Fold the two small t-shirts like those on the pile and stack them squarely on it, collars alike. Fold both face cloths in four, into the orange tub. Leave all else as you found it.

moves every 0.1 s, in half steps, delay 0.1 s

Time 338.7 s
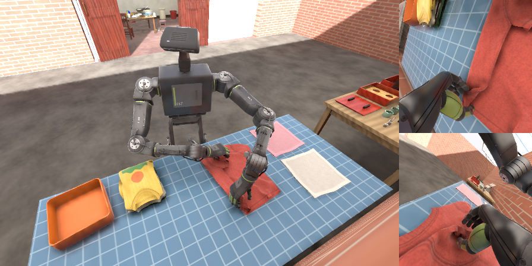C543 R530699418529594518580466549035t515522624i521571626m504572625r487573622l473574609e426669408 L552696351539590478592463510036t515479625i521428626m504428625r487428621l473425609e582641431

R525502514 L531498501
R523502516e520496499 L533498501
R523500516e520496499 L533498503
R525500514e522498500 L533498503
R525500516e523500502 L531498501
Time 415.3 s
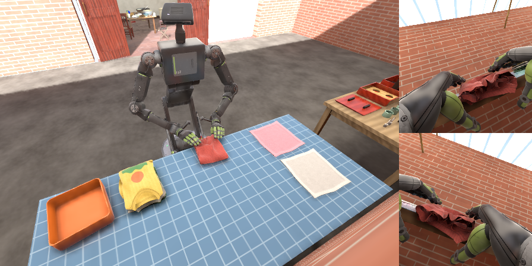C543 R498707445567545441517413453096t515488623i521606624m504606625r487606622l472601604e395679504 L525706454488545412482587547096t515512623i521396625m504394625r487393622l472395602e561680570

R503514493 L503512493
R500516502 L500516502
R498514502 L498514502
R500510500 L498510500
hold
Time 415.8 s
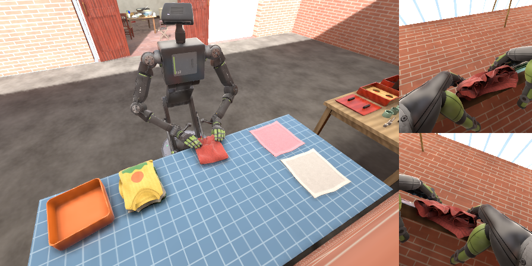C543 R498711444567545441517413453096t515488623i521606624m504606625r487606622l472601604e397679504 L525709453488545412482587547096t515512623i521396625m504394625r487393622l472395602e560681569

L500502502
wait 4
L500502500
R498504500 L500504500
L498504500
R500504502 L498504500
R502504502
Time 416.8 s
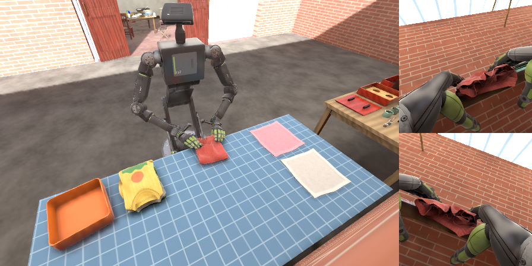C543 R498711444567545441517413453096t515488623i521606624m504606625r487606622l472602604e397679504 L525709453489545412482587547096t515512623i521396625m504394625r487393622l472395602e560681568

R502506502 L500504502
L500506502
R500504502 L498506500
R500504502 L498504500
R500506502 L498504500
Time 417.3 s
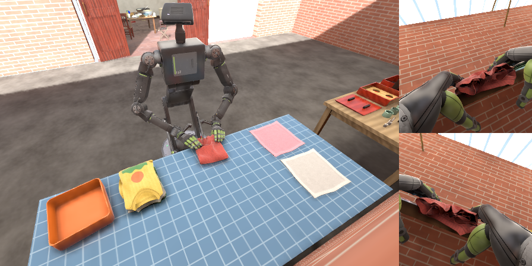C543 R499712444567545441517413453096t515488623i521606624m504606625r487606622l472602604e398680504 L525710454489545412483587547096t515512623i521396625m504394625r487393622l472395602e560681568

hold
R500502500
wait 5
Rl500502499
hold
hold
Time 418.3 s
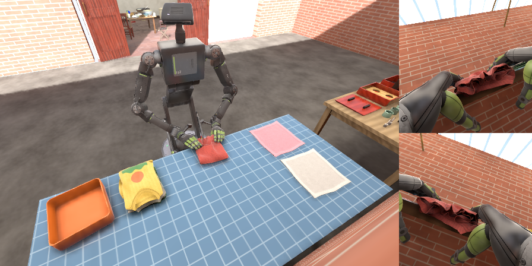C543 R499712444567545441517413453096t515488623i521606624m504606625r487606622l472604602e398680504 L525711454489545412482587547096t515512623i521396625m504394625r487393622l472395602e560681568

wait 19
L500502500
R500508502 L500508500
R500512502 L500512500
R500512500 L498514502
R500512500 L498512502
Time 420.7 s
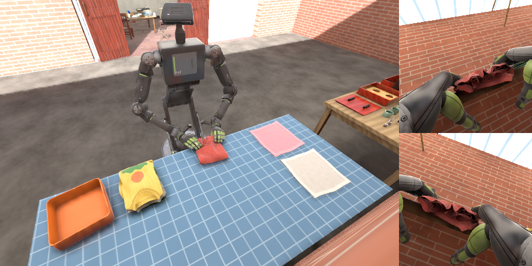C543 R499714444567545441517413453096t515488623i521606624m504607625r487607622l472604602e399680504 L525713454489545412482587547096t515512623i521396625m504393625r487393622l472395602e559681567

L498508500
R498502500
Ri499498501 Li500498499
R500504500 L500504500
Lm500501501
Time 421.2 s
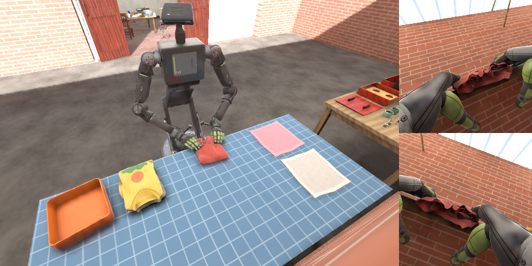C543 R499715444567545441517413454096t515488623i521606624m504607625r487607621l472604602e399680504 L525713454489545412482587547096t515512623i521396625m504393625r487393622l472395602e559681567

R500504500m500498501 Li500497499
L500504500
Li500497499
hold
Rm499498500
Lm500502500
